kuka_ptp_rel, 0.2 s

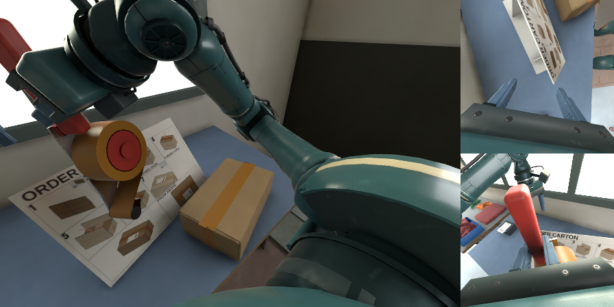R joints 83 26 -40 129 62 -97 45, 414 -27 438, 69 53 -50, 63 -77 6, 22. L joints 107 12 -86 41 106 -106 -76, 585 109 342, -7 -16 -98, -94 33 1, 80. Torso joints 336. Base. Head -42 37. Camera 94 -58 528, 59 -53 -60, -67 -74 0

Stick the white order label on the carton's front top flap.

R: PTP_REL {A1 -4.54, A2 6.00, A3 5.66, A4 -0.81, A5 1.46, A6 -0.91, A7 6.92}
R: GRIP(0.0)
L: PTP_REL {A1 0.00, A2 -0.07, A3 -0.01, A4 -0.10, A5 -0.01, A6 -0.01, A7 -0.03}
